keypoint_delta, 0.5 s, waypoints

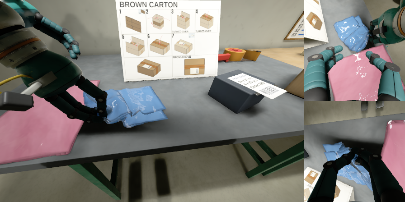R -126 191 175, 40 91 5, -91 41 -11, 0, tips 0 -6 145, 12 1 147, -12 4 146. L -229 88 282, 62 77 -15, -22 0 -98, 56, tips 0 37 146, 12 -36 146, -12 -36 146. Base. Head -7 40. Camera 235, 0 65 76, 100 0 0

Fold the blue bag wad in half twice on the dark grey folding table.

R478515491512494504504500503t500492499i500513499m500511499 L500500500499500496501500505t500500500i500500500m500500500 E501500
